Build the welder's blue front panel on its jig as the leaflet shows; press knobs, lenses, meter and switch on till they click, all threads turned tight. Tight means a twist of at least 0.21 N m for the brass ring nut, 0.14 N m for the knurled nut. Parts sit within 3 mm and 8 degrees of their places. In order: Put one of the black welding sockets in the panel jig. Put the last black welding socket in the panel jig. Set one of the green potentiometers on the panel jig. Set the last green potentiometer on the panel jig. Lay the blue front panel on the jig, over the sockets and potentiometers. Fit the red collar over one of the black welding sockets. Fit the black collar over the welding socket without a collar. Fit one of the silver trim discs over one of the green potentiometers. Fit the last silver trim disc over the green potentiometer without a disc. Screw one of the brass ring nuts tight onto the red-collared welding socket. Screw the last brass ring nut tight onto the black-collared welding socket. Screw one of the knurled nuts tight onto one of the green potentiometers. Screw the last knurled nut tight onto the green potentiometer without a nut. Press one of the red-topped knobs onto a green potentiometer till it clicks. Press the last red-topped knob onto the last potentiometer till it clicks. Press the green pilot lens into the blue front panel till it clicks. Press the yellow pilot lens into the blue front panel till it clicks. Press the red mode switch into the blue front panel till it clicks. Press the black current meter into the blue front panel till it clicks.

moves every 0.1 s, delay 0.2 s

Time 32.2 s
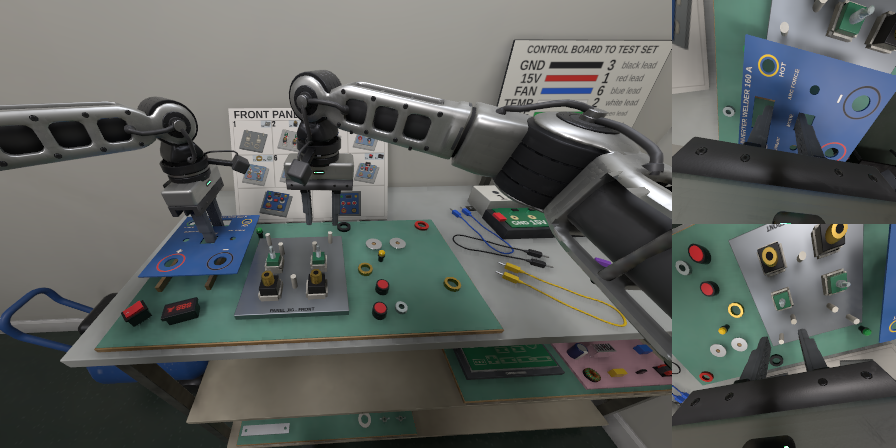C537 R496567343500600500400500503040e561523310 L440576343500600500504500400031e398516286

R549504522500504500500 L550494495
R549505522500505500500 L548498495
R548505522500505500505 L545501496
R548506522500504499500 L538505496500500500500
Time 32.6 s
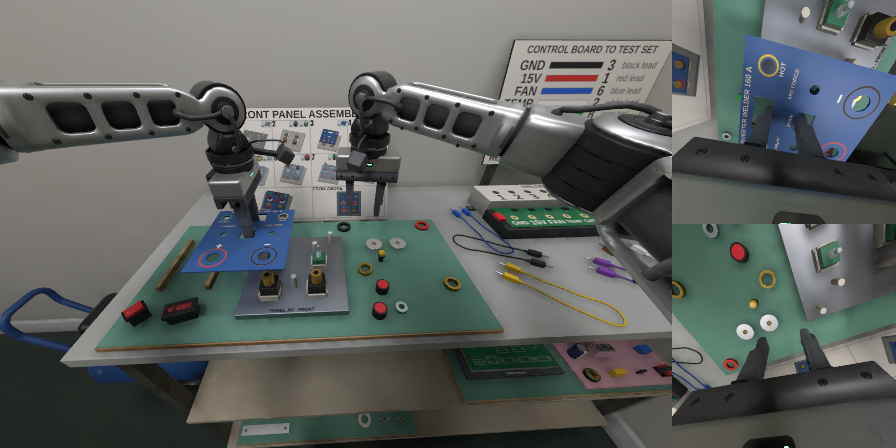C537 R519568353500600500401500511045e574524308 L464570341500600500505500400031e410512293

R549508522500504499500 L529507497
R547509521501505500500 L517508498
R544510519501504500503 L509507499
R537511516500503499500 L503505500
